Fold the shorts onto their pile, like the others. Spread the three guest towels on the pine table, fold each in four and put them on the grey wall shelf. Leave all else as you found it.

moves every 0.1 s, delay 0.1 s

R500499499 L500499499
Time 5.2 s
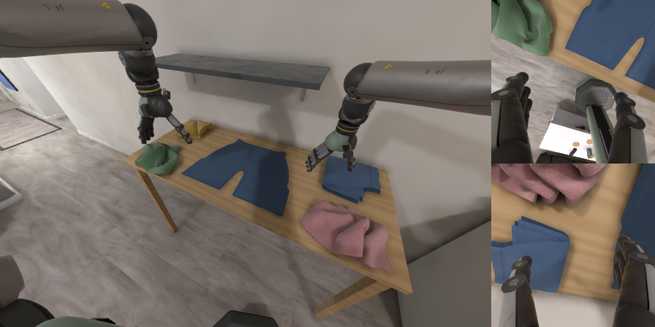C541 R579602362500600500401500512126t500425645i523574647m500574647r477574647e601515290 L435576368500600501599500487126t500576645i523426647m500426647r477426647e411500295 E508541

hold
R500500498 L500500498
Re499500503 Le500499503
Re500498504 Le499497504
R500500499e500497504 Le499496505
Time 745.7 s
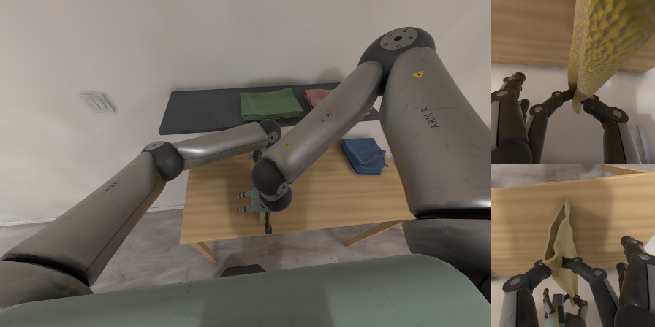C553 R517639312496593536401500488001t500466644i523578645m500485637r477578645e565529324 L518640367492576565401500488002t500514645i523422645m500495646r477422645e452578308 E494552

hold
hold
hold
hold
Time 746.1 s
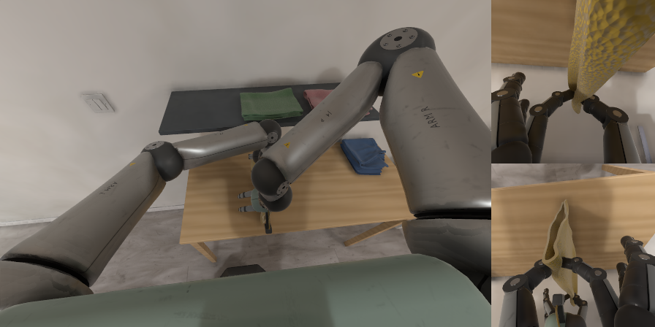C553 R517639312496593536401500488001t500466644i523578645m500485637r477578645e565529324 L518640367492576565401500488002t500514645i523422645m500495646r477422645e452578308 E494552

hold
hold
hold
hold
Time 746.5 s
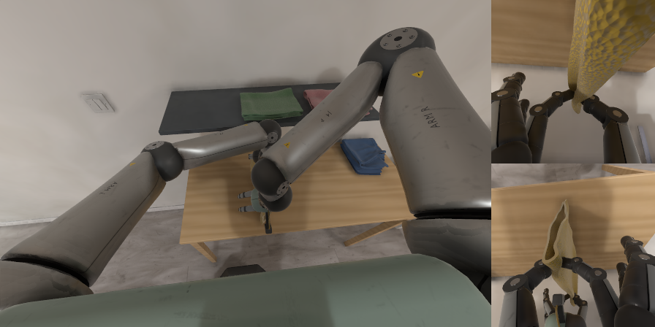C553 R517639312496593536401500488001t500466644i523578645m500485637r477578645e565529324 L518640367492576565401500488002t500514645i523422645m500495646r477422645e452578308 E494552

R498501499 L498501499
R497503499 L496503499
R493505499 L492505498
R489507498 L488506497500500499500
R483508496 L483508497500501498500
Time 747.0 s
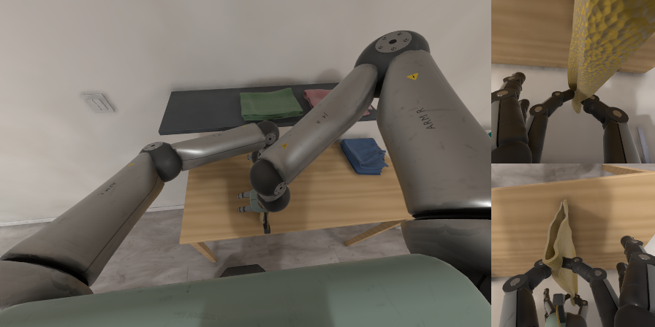C553 R516641312496593536401500488001t500466644i523578645m500485637r477578645e563531324 L517641367492575565401500488002t500514645i523422645m500495646r477422645e450579308 E494552

R478508496500501499500 L478508497500502498500
R477509496 L477509496500502498500
R478510496500500499500 L478510496500502497500
R480511497500500499500 L480512496499503496500
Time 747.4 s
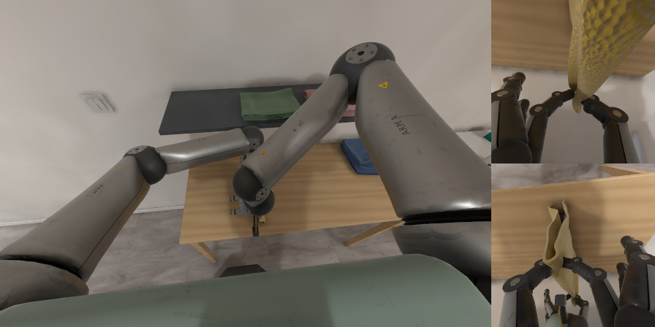C553 R508645311497593536401501489001t500466644i523578645m500485637r477578645e553535325 L509645366495576565400502490002t500514645i523422645m500495646r477422645e439582307 E494552

R482512497499500499500 L481512496498503496500
R483513497499500499500e481511498 L482513497498503496500
R483514497499501499500 L482513497499503496500
R482514497 L482513497499503496500
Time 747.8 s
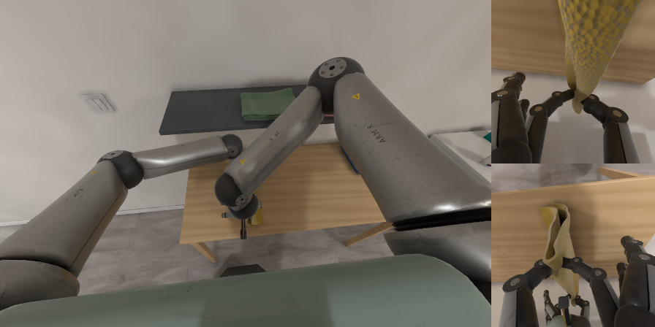C553 R499651310499594535401503489001t500466644i523578645m500485637r477578645e544540324 L500651365503577564400508494002t500514645i523422645m500495646r477422645e424583304 E494552

R482514497499500500500 L482514497498503497500
R483514497499500500500 L483514497498503497500e476496493
R484514497499500500500 L484514497498503496500e476496492
R484514497499500500500 L483514497498503496500e477498490
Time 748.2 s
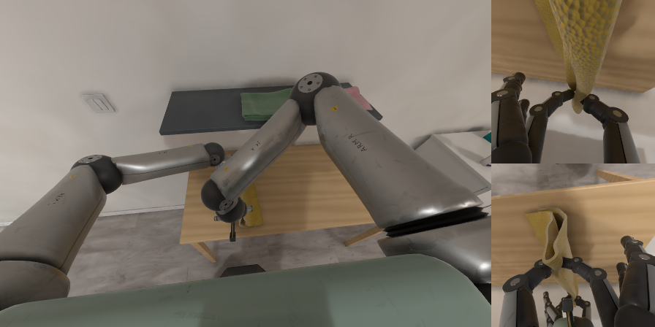C553 R493657310500594533401504490001t500466644i523578645m500485637r477578645e537546323 L494657364508578562401512498001t500514645i523422645m500495646r477422645e413582300 E494552

R485514498498500500500 L483514497498503496500
R484514498 L484514497498502496500
R485514497 L485514497498502497500
R485513497500500500500 L485513497498502497500
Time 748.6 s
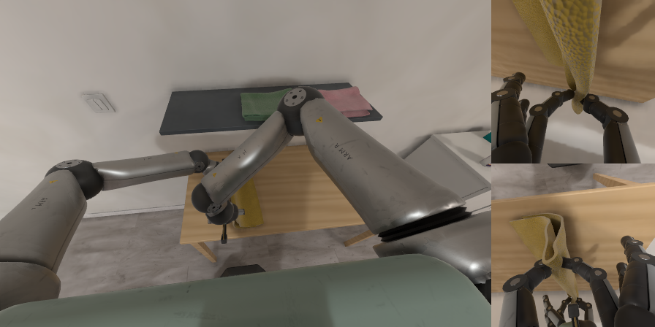C553 R484664309500595531401504490001t500466644i523578645m500485637r477578645e531552321 L485664363516579559402519501001t500514645i523422645m500495646r477422645e404582296 E494552

R485513498 L484513498498502497500
R486514497499500499500 L485514498498502497500
R486513497e490516494 L486514497498502497500
R487512498e495521495 L486512498498502497500
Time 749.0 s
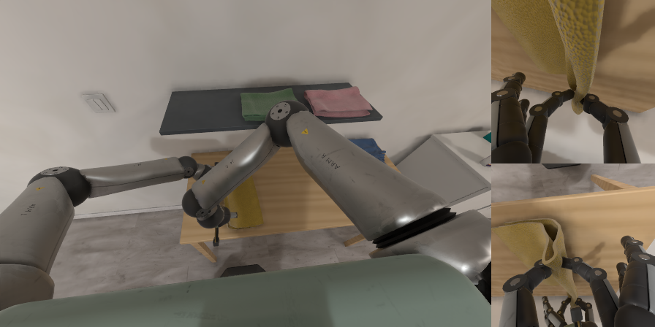C553 R477671308501595530401505490001t500467644i523578645m500485637r477578645e525558318 L478671362521580556403523504001t500514645i523422645m500495646r477422645e398583291 E494552

R488512498500500500500e495519495 L487511498498501498500
R489512498e493515494 L488512498499501498500
R488511498e493517493 L488512497499502497500
R488511497e497519494 L487511498499502497500
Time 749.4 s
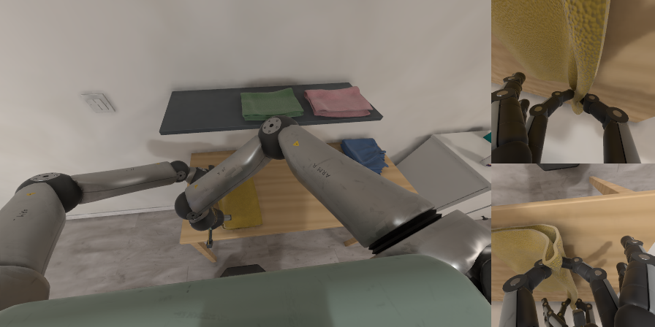C553 R471676307502596530401505490001t500466644i523578645m500485637r477578645e522566316 L472677362526581553404527505001t500514645i523422645m500495646r477422645e394584288 E494552

R489511498e495517493 L489510498499501498500
R491509498e496514494 L491509498499501498500
R493507498e498513495 L492508498499501498500
R495505498e499511496 L495505499
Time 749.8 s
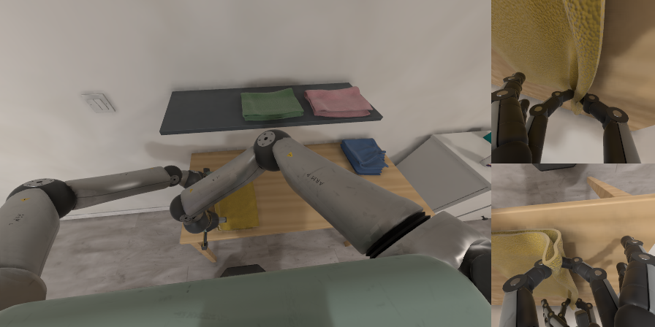C553 R466681306502596530401505490001t500466644i523578645m500485637r477578645e520573313 L467682361530580551405531507001t500514645i523422645m500495646r477422645e391585285 E494552

R497503499e500509497 L497503499
R499501499 L499501499500501500500
L500500499
L500499499500500500500
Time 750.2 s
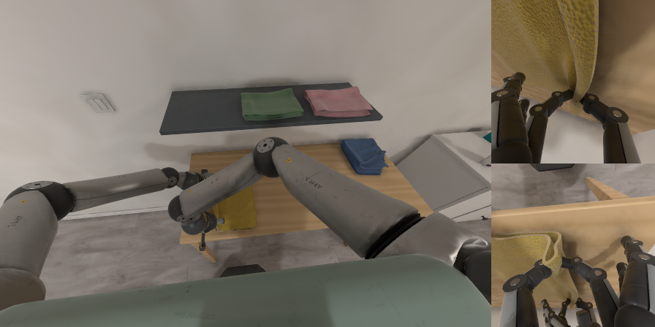C553 R464683306502596530401505490001t500466644i523578645m500485637r477578645e520577311 L465684361531580551406532508001t500514644i523422645m500495646r477422645e390586284 E494552

hold
L501499499
hold
R502500499 L502499499
hold
R502499500 L502499499
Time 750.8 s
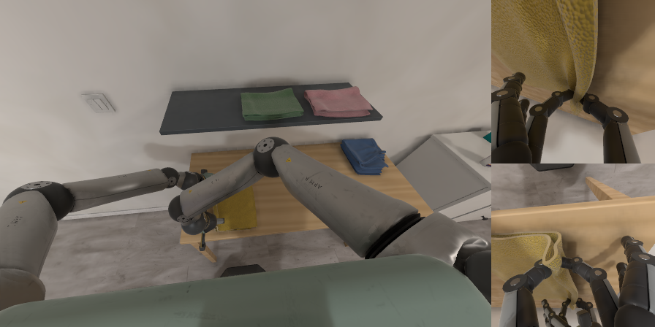C553 R464683306502595530401505490001t500467644i523578645m500485637r477578645e520577311 L465684361532580551406532508001t500514644i523422645m500495646r477422645e390586284 E494552

hold
R501499499
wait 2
R500499499 L500499499
R499498499t500519495i500504498m500492494r500504498 L499498499t500481490i500496498m500528481r500497499
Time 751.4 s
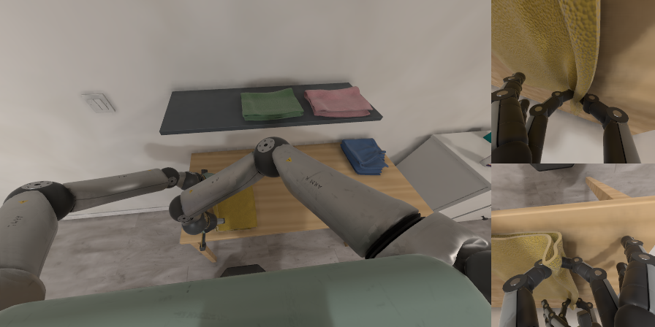C553 R465683306502595530401505490001t500467644i523578645m500485637r477578645e520577312 L465684361532580551406532508001t500514644i523422645m500495646r477422645e390586284 E494552

R498497499t500508499i500513493m500519507r500514492 L498497499t500501498i500486492m500502495r500488494
R497497499t500497501i500519488m500542510r500519488 L497497499t500521500m500474500r500482489
R496497498t500492501i500517489m500547509r500517489 L495497499499500499500t500526501i500483489m500467501r500483489
R495497498t500489501i500512491m500542504r500512491 L494496499t500527501i500485489m500466501r500487491
